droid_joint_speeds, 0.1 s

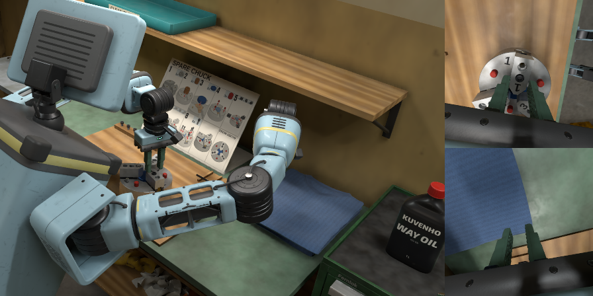R joints 139 43 -96 73 -80 100 -59, 600 -337 161, 0 -1 -100, -100 3 0, 22. L joints 134 6 -86 95 104 -94 -13, 427 -49 133, 0 0 -100, -98 22 0, 29. Torso joints 352. Base. Camera -377 -901 893, 69 52 -50, 65 -75 11

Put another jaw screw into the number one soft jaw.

[0.00, 0.00, 0.00, 0.00, 0.00, 0.00, 0.00, 0.80, -0.03, 0.35, 0.03, -0.05, -0.03, -0.13, -0.28, 0.74, 0.000, 0.000, 0.000, 0.00]
